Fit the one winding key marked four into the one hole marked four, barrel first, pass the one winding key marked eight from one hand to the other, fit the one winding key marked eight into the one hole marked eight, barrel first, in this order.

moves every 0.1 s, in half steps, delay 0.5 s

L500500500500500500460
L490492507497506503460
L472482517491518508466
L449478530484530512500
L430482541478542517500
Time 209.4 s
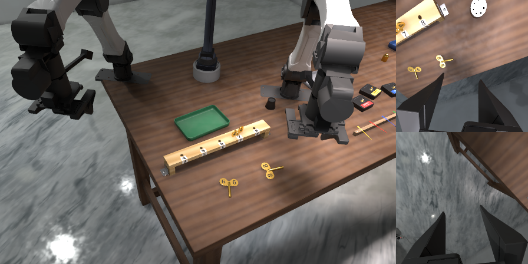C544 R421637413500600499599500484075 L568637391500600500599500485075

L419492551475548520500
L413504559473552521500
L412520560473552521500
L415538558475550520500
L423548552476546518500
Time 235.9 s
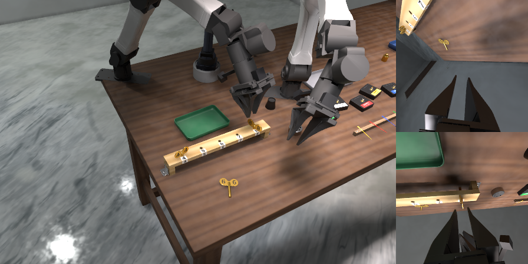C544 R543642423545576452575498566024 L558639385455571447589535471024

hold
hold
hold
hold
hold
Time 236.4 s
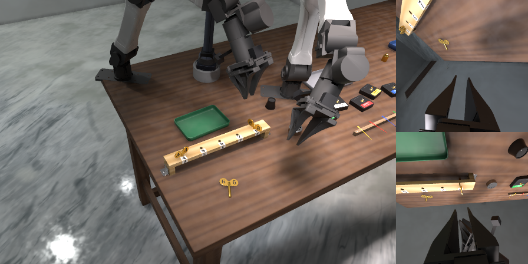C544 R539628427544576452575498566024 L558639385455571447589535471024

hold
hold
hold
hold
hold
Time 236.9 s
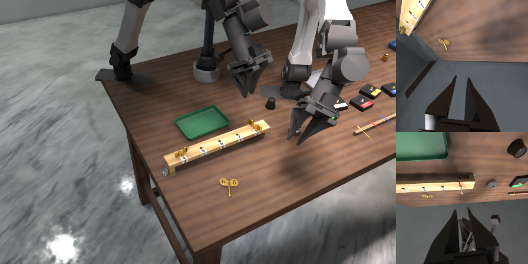C544 R539628427544576452575499566024 L558639385455571447589535471024

hold
hold
hold
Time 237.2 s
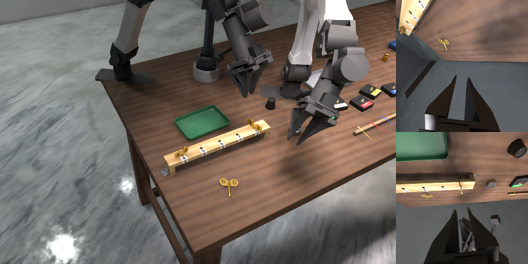C544 R539628427544576452575499566024 L558639385455571447589535471024

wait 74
R499498501
hold
hold
hold
hold
hold
hold
hold
hold
hold
hold
hold
hold
hold
hold
hold
hold
hold
hold
hold
hold
hold
hold
hold
hold
hold
hold
hold
hold
hold
hold
hold
hold
hold
hold
hold
hold
hold
hold
hold
hold
hold
hold
hold
hold
hold
hold
hold
hold
hold
hold
hold
hold
hold
hold
hold
hold
hold
hold
hold
hold
hold
hold
hold
hold
hold
done
